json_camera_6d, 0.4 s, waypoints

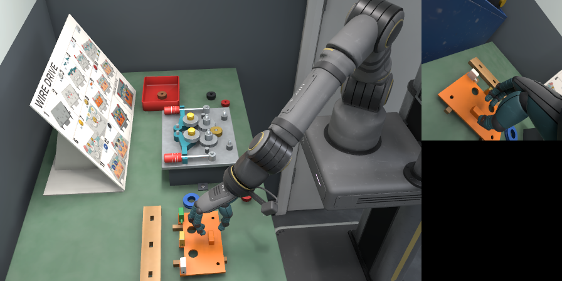R 2 177 867, 0 75 66, -100 6 -7, 26, tips 12 20 104, 20 59 106, 6 59 105. Base. Camera 1583, 0 -76 -66
{"arm": {"position": [0.002, 0.177, 0.867], "rotation": [0.089, 0.656, -0.750, -0.996, 0.059, -0.066], "gripper": 0.026, "thumb": [0.012, 0.020, 0.104], "index": [0.020, 0.059, 0.106], "middle": [0.006, 0.059, 0.105]}, "base": [0.000, 0.000, 0.000]}

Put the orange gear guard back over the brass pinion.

{"arm": {"position": [0.001, 0.200, 0.889], "rotation": [0.090, 0.655, -0.750, -0.996, 0.060, -0.067], "gripper": 0.025, "thumb": [0.012, 0.020, 0.104], "index": [0.020, 0.058, 0.106], "middle": [0.006, 0.058, 0.105]}, "base": [0.000, 0.000, 0.000]}
